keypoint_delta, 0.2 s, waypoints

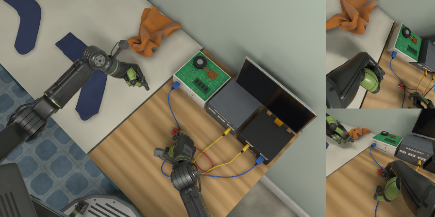R 28 1253 347, -42 86 27, 54 0 84, 17, tips 17 24 106, 17 69 108, 6 43 75, -10 40 66, -21 39 60. L -57 1209 541, 63 47 -62, -25 -64 -73, 0, tips 21 -44 80, 18 -47 124, 6 -44 74, -10 -40 66, -22 -39 59. Base. Camera 1294, 0 93 36, 100 0 0

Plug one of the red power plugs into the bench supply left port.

R505498490499500491488500487t500499500i500500500m500501500r501500500l500500500 L519493473493521509495516511t500500500i499498501m500500500r500500500l501500500 B500500500
